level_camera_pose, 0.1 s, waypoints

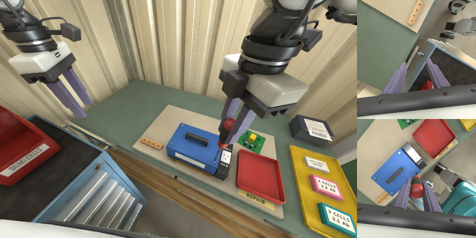R 125 238 188, 0 100 1, 25 0 -97, 29. L -301 241 294, 1 100 1, 21 0 -98, 54. Base. Head 8 45. Camera 498, 0 71 71, 100 0 0
R531560297500600501525500403029 L425560324501600501521500402054 B500500500 E500500

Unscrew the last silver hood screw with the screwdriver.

R531560297500600500569500428000 L425560324501600500521500402054
